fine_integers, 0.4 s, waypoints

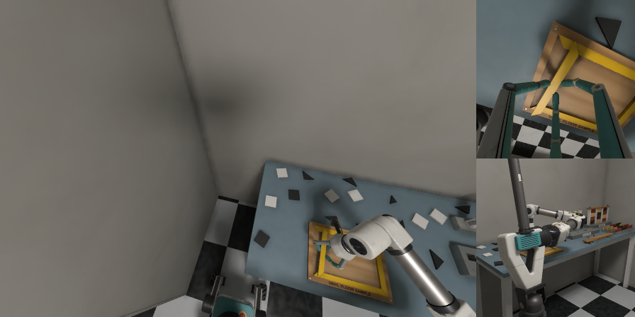R 435 -323 45, 0 -1 -100, -14 -99 1, 25, tips 0 -19 199, 16 10 200, -16 9 199. Base. Camera 278 7 861, 54 13 -83, 23 -97 -1
43527,-32286,4540,31227,-2127,12,2473,0,-1927,19943,1595,962,19951,-1577,948,19925,0,0,0

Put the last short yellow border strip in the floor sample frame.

43760,-29704,3483,31389,-217,-33,1003,0,-1446,19827,1464,614,19887,-1465,639,19870,9,-22,4
